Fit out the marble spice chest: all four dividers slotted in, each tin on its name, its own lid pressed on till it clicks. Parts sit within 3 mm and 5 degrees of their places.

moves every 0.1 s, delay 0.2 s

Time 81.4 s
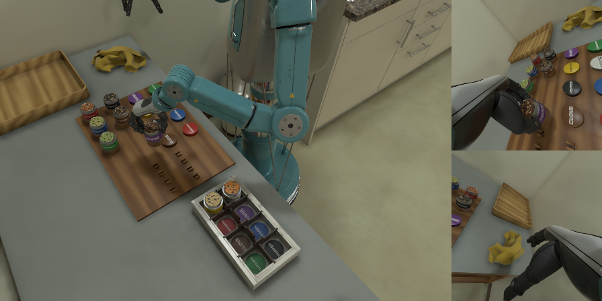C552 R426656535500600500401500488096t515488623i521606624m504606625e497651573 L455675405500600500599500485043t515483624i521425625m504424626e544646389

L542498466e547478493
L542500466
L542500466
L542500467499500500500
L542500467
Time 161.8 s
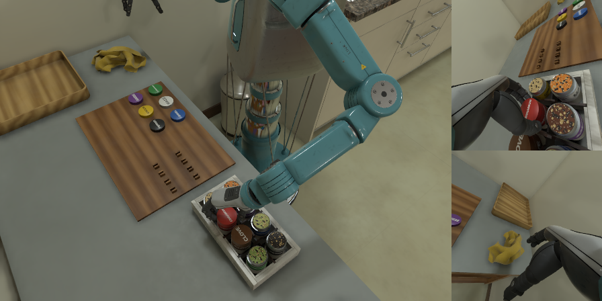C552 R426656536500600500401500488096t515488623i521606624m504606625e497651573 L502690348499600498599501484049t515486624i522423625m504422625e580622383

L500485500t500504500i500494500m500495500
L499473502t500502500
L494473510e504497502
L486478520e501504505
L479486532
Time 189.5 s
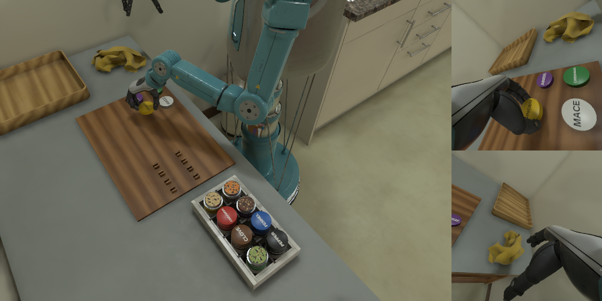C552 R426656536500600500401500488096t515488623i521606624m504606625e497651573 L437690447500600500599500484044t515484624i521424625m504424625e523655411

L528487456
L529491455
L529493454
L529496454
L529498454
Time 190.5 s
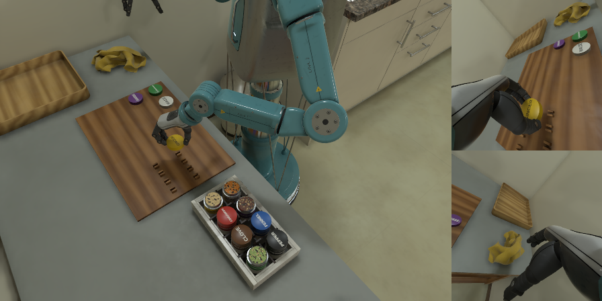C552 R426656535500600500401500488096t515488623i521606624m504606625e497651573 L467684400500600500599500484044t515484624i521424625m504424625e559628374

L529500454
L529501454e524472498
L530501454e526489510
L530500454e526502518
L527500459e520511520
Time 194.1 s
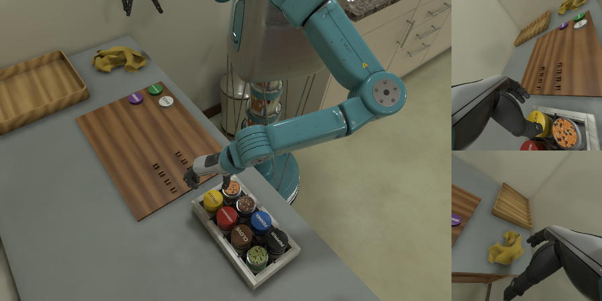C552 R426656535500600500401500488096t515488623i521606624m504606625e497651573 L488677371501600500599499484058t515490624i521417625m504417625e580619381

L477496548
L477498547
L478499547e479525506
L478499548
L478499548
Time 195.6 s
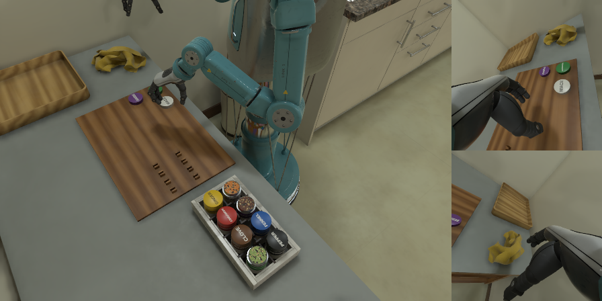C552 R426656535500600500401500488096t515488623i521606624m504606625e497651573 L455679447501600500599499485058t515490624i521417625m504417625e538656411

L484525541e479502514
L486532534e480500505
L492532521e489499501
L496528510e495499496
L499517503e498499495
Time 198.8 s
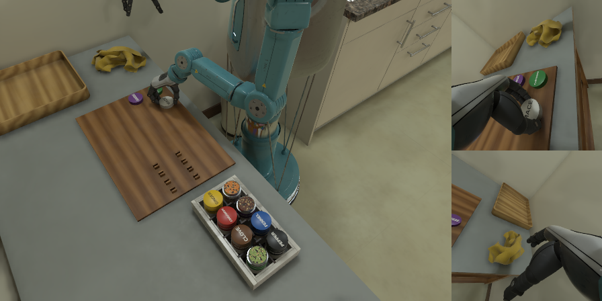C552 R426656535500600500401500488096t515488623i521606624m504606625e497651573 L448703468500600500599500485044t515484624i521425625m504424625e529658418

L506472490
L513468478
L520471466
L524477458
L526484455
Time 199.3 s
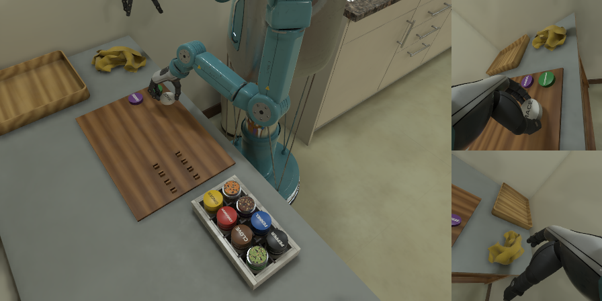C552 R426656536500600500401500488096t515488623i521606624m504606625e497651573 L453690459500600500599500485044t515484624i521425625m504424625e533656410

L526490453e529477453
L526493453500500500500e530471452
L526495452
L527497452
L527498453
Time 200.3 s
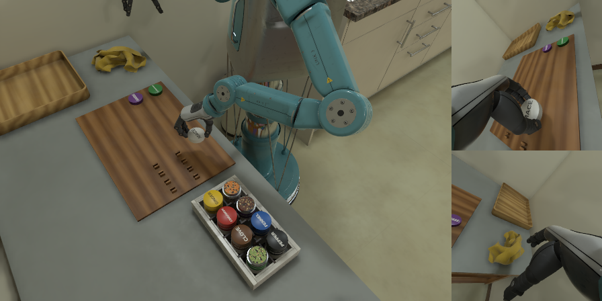C552 R426656535500600500401500488096t515488623i521606624m504606625e497651573 L482684408500600501599500484044t515484624i521425625m504424625e565613367

L528501454e536477513
L527501455e540497527
L527500455e538509534
L528500456e529510531
L525500461e519510524
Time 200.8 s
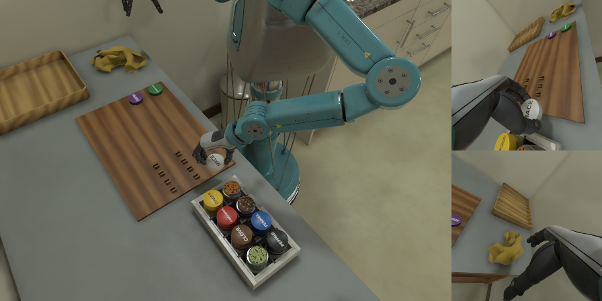C552 R426656535500600500401500488096t515488623i521606624m504606625e497651573 L497684383500600501599500485044t515484624i521425625m504424625e585605377

L519500469e511513519
L511500482e505510511
hold
L501501499
hold
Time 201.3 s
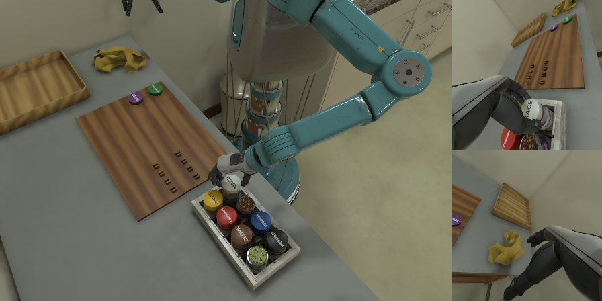C552 R426656535500600500401500488096t515488623i521606624m504606625e497651573 L505684369500600501599500485044t515484624i521425625m504424625e591609385

Lt501480496i499513498
L500503501t502478496i499514498m501508498
L500507502500500501500i499515497e500509506
L500509501e500515510
L500509501e499514508
L500509500e498512506
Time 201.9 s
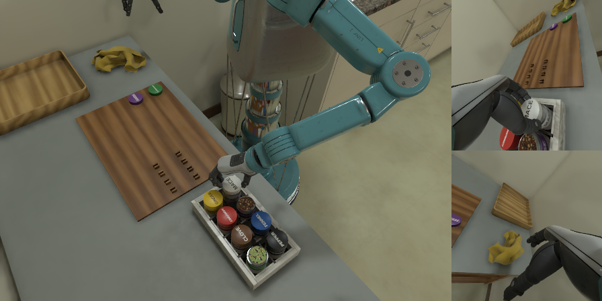C552 R426656535500600500401500488096t515488623i521606624m504606625e497651573 L505686370499600500599501485044t515484624i521425625m505424625e591612387

L500509500e497512506
L500509500e497512507
L500510500e497512507
Le498509505
Lt501477495i499513497
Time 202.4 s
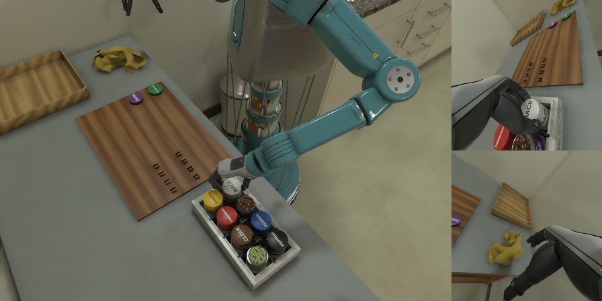C552 R426656536500600500401500488096t515488623i521606624m504606625e497651573 L505690370498600500599502485044t516484624i521426625m505425625e590618391

L501506500
hold
Lt500480496i500510498m500506499
L501504499t500491499i500504500m500502500
L501501499t500501500i500499500m500499500e500505504
Lt500501500e500505504
L501501500t500502500i500499500m500499500
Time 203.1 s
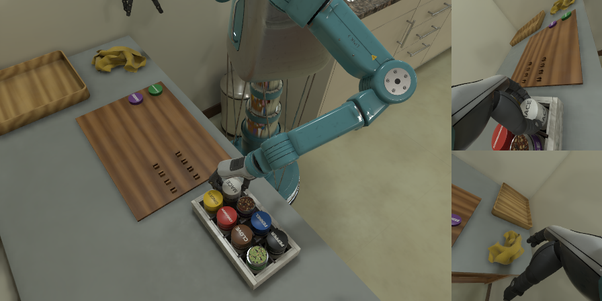C552 R426656536500600500401500488096t515488623i521606624m504606625e497651573 L505690370499600500599501485045t516485624i521425625m504424625e590620392

Lt500502500i500498500m500498500
Lt500502500m500498500
L500499500m500498500
L499488500t500503500i500495500m500496500e501504506
L499474500t499502500m500496500e502508512
L494472507e498512512
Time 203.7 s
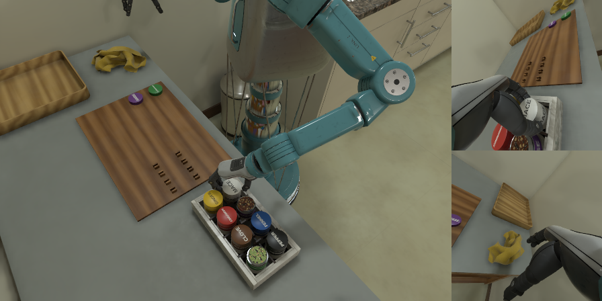C552 R426656535500600500401500488096t515488623i521606624m504606625e497651573 L505689370499600500599501485052t516488624i521422625m504421625e590621394

L487478516i500498500e496510506
L476485527
L469491536
L465494540
L465496541
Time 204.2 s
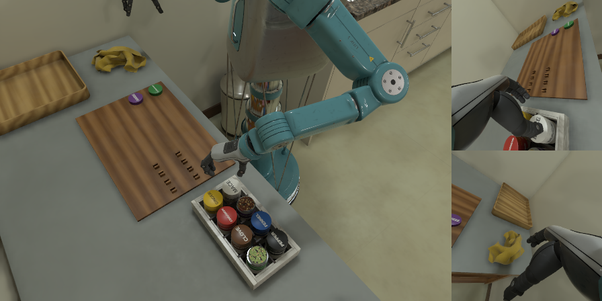C552 R426656535500600500401500488096t515488623i521606624m504606625e497651573 L496678381499600500599501485058t515490624i521417625m504417625e587627396

L465497542
L465498542e467524496
L465499541e463525499
L465499541e459527506
L465499542e456528512
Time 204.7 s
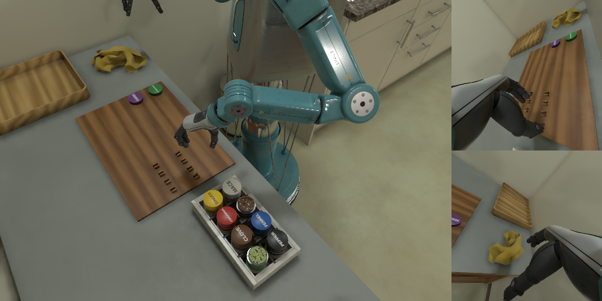C552 R426656535500600500401500488096t515488623i521606624m504606625e497651573 L479676401499600500599501485058t515490624i521417625m504417625e571640395

L465500542e455526517
L466500541e455523521
L466500541e456519524
L466500542e455516527
L465500542e456512529
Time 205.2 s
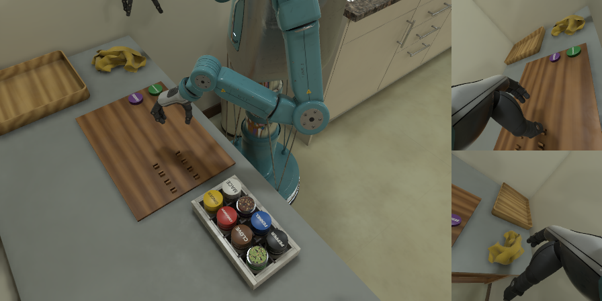C552 R426656535500600500401500488096t515488623i521606624m504606625e497651573 L460676424499600500599501485058t515490624i521417625m504417625e547654404

L465502542500501500500
L466503542e458501518
L466505541e457496505
L466507541501500500500e456491499
L467512540e456489500
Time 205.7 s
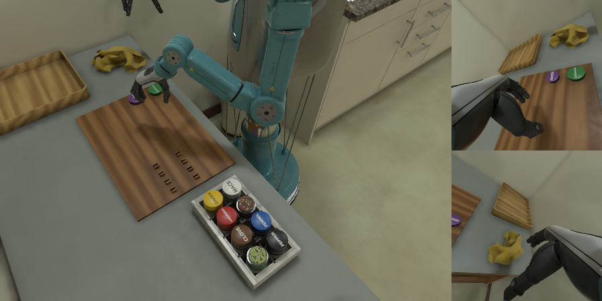C552 R426656536500600500401500488096t515488623i521606624m504606625e497651573 L441677447500600499599500484058t515490624i521417625m504417625e523656416

L468516539e458487503
L470524536e463486504
L473530531e470487508
L482533521e483494511
L491531511
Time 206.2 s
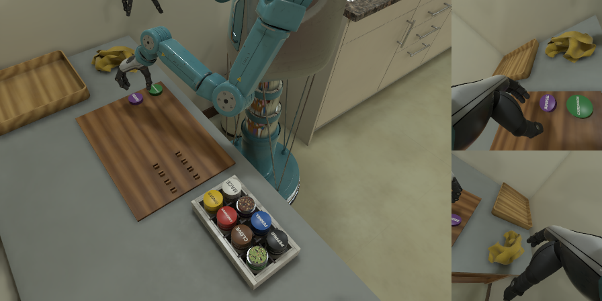C552 R426656535500600500401500488096t515488623i521606624m504606625e497651573 L423686468500600499599499484058t515490624i521417625m504417625e501649419

L497521504
hold
L501502500
hold
hold
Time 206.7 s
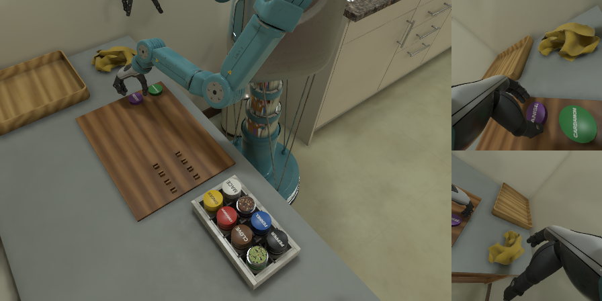C552 R426656535500600500401500488096t515488623i521606624m504606625e497651573 L419697472500600500599500484058t515490624i521417625m504417625e500649422

L500504500
L500508500
L500510500
L500511500
L500509500
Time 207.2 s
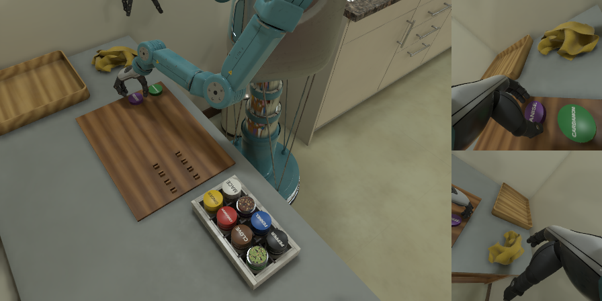C552 R426656535500600500401500488096t515488623i521606624m504606625e497651573 L419700472500600500599500484058t515490624i521417625m504417625e500650422

L500506500
L500503500
hold
hold
Lt500495500i500505500m500504500
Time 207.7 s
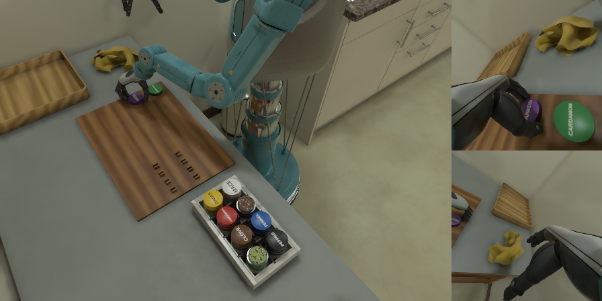C552 R426656535500600500401500488096t515488623i521606624m504606625e497651573 L419703472500600500599500484058t515490624i521417625m504417625e501650423

Lt500494500i500506500
Lm500505500
Lt500496500i500504500m500505500
Lt500501500i500505500
Lt500499500i500500501m499500500
Lt500491499i500503500m500501500
Lt501483498i500507499m500503499
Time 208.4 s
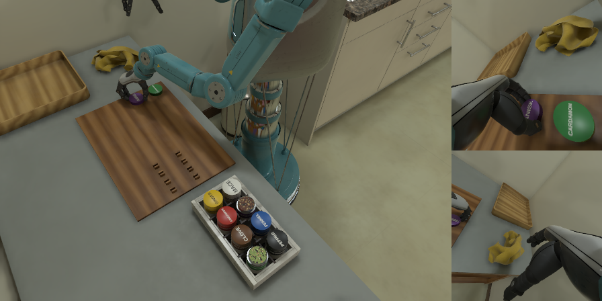C552 R426656535500600500401500488096t515488623i521606624m504606625e497651573 L419703472500600500599500484048t515487624i521424625m504423625e501650423

Lt501481497i500511498m500505499
Lm500506499
Lt501482497i499513498m500508499
hold
hold
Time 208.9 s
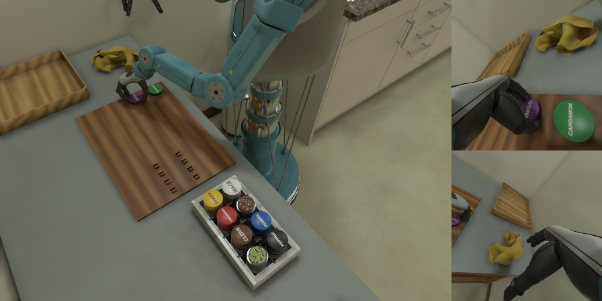C552 R426656535500600500401500488096t515488623i521606624m504606625e497651573 L419703472500600500599500484044t516483624i521424625m504423625e501650423

L503486496t501481497
L508472491
L516468481
L525471470
L530477463
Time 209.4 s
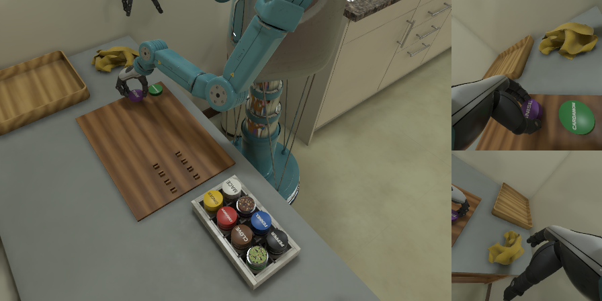C552 R426656536500600500401500488096t515488623i521606624m504606625e497651573 L423693468500600500599500484044t515483624i521424625m504423626e503650417

L533484460e527496459
L534489459e530493458
L535493458e534490459
L535496458e536486460
L535497458e537481460
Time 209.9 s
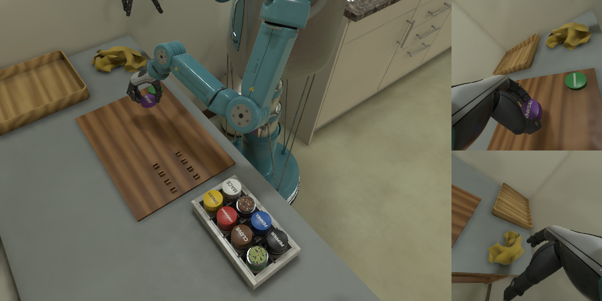C552 R426656535500600500401500488096t515488623i521606624m504606625e497651573 L441685447500600500599501484044t515483624i521424625m504423626e519648395

L535498458e538475460
L535500458499499500500e538468461
L535500458e537460463
L535500458
L534500458
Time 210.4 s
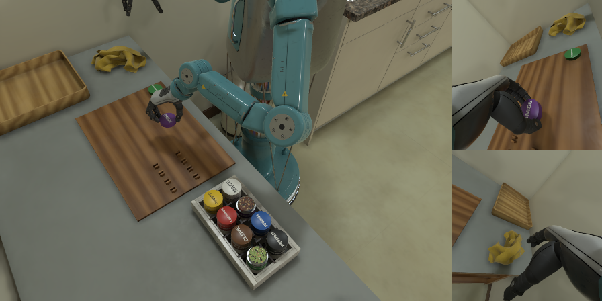C552 R426656535500600500401500488096t515488623i521606624m504606625e497651573 L460684424499600500599501485044t515483624i521424625m504423626e541632373

L533501460
L525500470e510448478
L517500480e499460485
L513500484
L512500485
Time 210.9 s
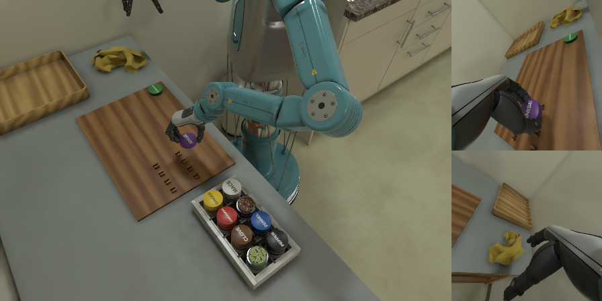C552 R426656536500600500401500488096t515488623i521606624m504606625e497651573 L475683405499600500599501485044t515483624i521424625m504423626e550604359

L512501486500500499500
L515501485e516488501
L520501477e544504513
L525500469e565516526
L528500466e567520535
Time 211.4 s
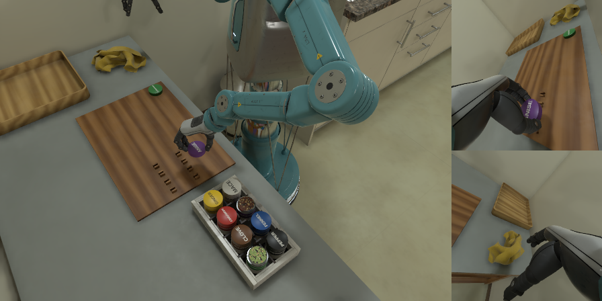C552 R426656535500600500401500488096t515488623i521606624m504606625e497651573 L482684396500600500599500485044t515483624i521424625m504423626e558596359

L529500466e557520539
L529500465e545517538
L532500463e536514536
L534500460e528510531
L535500459e520511527
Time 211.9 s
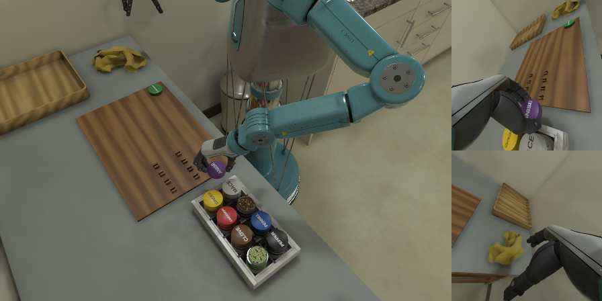C552 R426656536500600500401500488096t515488623i521606624m504606625e497651573 L498683377500600500599500485044t515483624i521424625m504423626e586605378

L532500460t500481497m501507498e513519526
L527500467e506522522
L520501477e502519516
L510501489e500510507
L502500497
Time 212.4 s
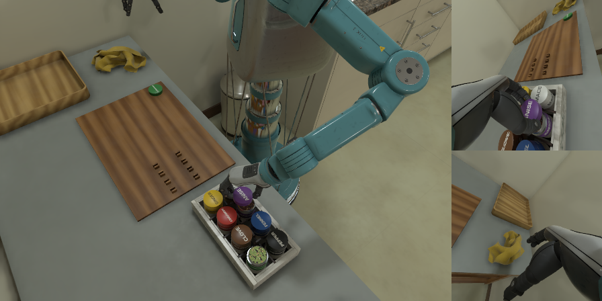C552 R426656535500600500401500488096t515488623i521606624m504606625e497651573 L514683358499600500599501485044t515484625i521425625m504424625e592614391

hold
hold
L500505501t502479496i500513497m500508498e499506504
L499509501499500501500t502477495i500514497e497512507
L499510500e497513507
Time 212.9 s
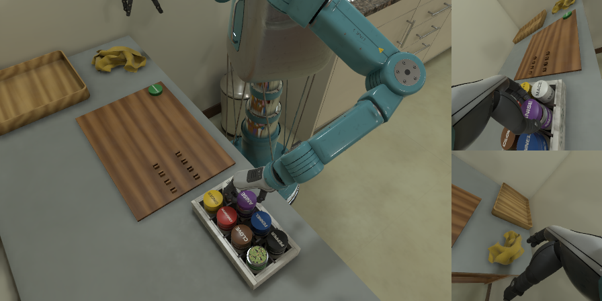C552 R426656535500600500401500488096t515488623i521606624m504606625e497651573 L515684357500600500599500485044t515484625i521425625m504424625e592616392

L500509500i499514497m501509498e496512506
L500509500e496512506
L500509500e495511505
L500509500e495511505
L500509500e496510505
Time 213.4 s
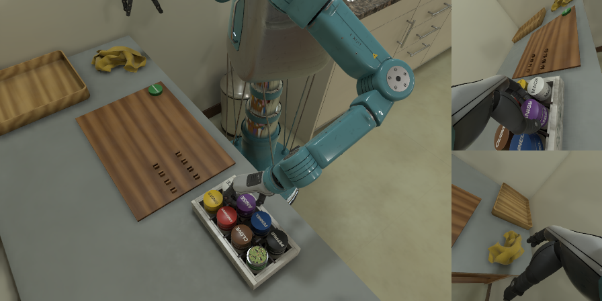C552 R426656536500600500401500488096t515488623i521606624m504606625e497651573 L514689358499600499599501485044t515484624i521425625m505424625e590623396

L501509500e496508503
hold
hold
hold
L501503499t501488498i500506499m500504499
L501501499t500501500i500501500m500501500
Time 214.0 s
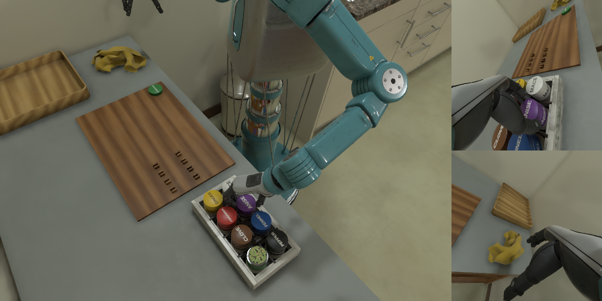C552 R426656536500600500401500488096t515488623i521606624m504606625e497651573 L514690358498600499599501485044t515484624i521426625m505425625e589625397

L501501499i500499500m500499500
L501501500t500501500i500499500m500498500
Lt500501500i500498500m500498500
Lt500502500i500498500m500498500
L500498500t500503500i500497500m500498500
L500485500t500504500i500494500m500495500e502497500
L498472501t500502500e502500504
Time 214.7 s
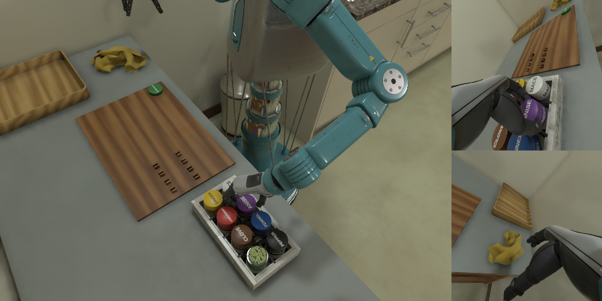C552 R426656535500600500401500488096t515488623i521606624m504606625e497651573 L514690358499600499599501485050t515488624i521422625m505421625e590625397

L493472510e502501505
L485479521501500500500e500508509
L476487532e494516512
L468492539e491516509
L464495542e489514503
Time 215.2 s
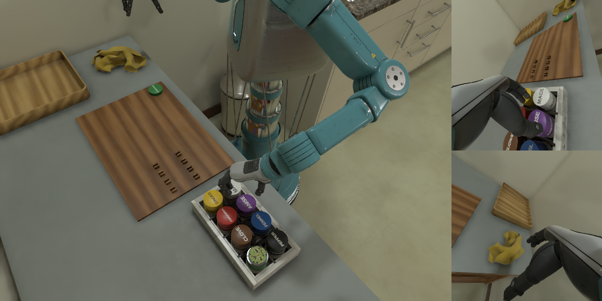C552 R426656535500600500401500488096t515488623i521606624m504606625e497651573 L510678364499600500599501485058t515490624i522417625m505417625e589628401

L462497542e484517499
L461498541e480518496
L460498540e476516492
L461499541
L463499542
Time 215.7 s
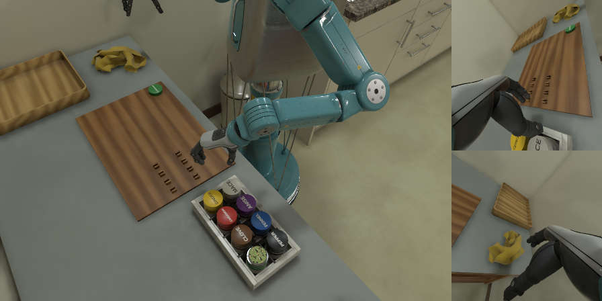C552 R426656535500600500401500488096t515488623i521606624m504606625e497651573 L490676386499600500599500485058t515490624i522417625m505417625e580637400

L465499544
L467500545
L470500546
L472500547e464523523
L474500549e464521528
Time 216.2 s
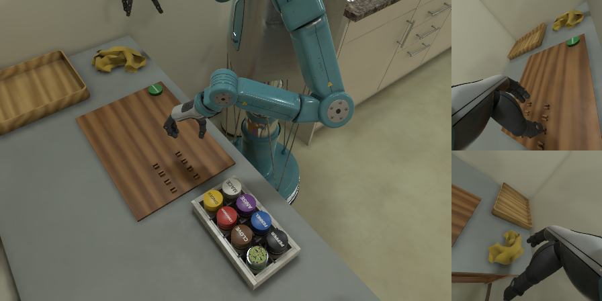C552 R426656535500600500401500488096t515488623i521606624m504606625e497651573 L471676410499600500599501485058t515490624i522417625m505417625e561649404

L475500550e466517530
L477499551e467511522
L478500551e467507515
L479502551e466503508
L479504552501501499500e462501503
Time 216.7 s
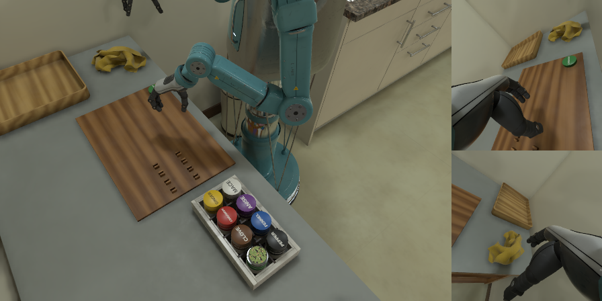C552 R426656535500600500401500488096t515488623i521606624m504606625e497651573 L456676440499600499599501485058t515490624i521417625m505417625e542658417

L479506552e459499502
L479508551e458497504
L478512549e459494506
L477517547e460492507
L478526542e467493512
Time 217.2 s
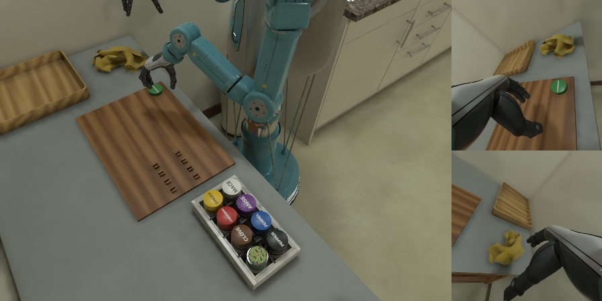C552 R426656535500600500401500488096t515488623i521606624m504606625e497651573 L444680468500600499599500484058t515490624i521417625m505417625e520656420

L481533535501500500500e480496519
L487534523e493499516
L494530512
L498519504
hold
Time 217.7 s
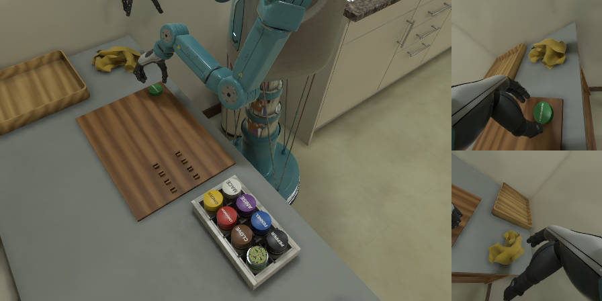C552 R426656536500600500401500488096t515488623i521606624m504606625e497651573 L436695484500600499599500484058t515490624i522417625m505417625e510654428

hold
hold
L501504500
L501508500
L501511500
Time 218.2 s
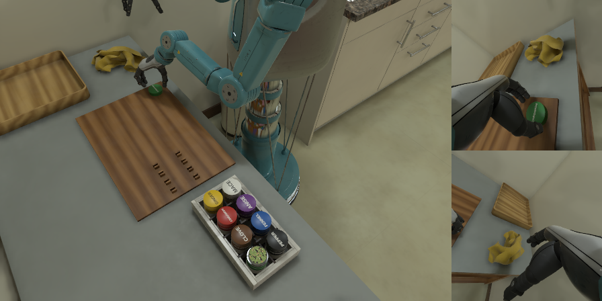C552 R426656535500600500401500488096t515488623i521606624m504606625e497651573 L436698484500600500599500484058t515490624i522417625m505417625e511655428

L500511500
L500508500
L500505500
L500503500
hold
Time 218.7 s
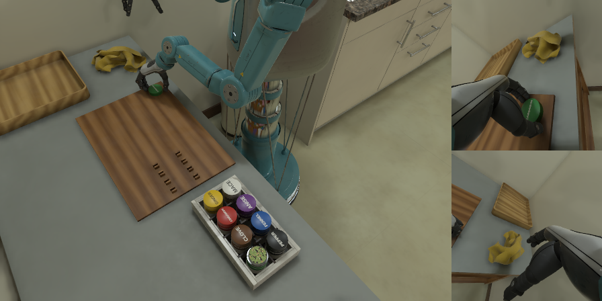C552 R426656535500600500401500488096t515488623i521606624m504606625e497651573 L436703484500600500599500484058t515490624i522417625m505417625e512655428

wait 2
Lt500494500i500506500m499505500
hold
Lt500494500m500505500
Lt500496500i500505500m500505500
Lt500501500i499500500m500505500
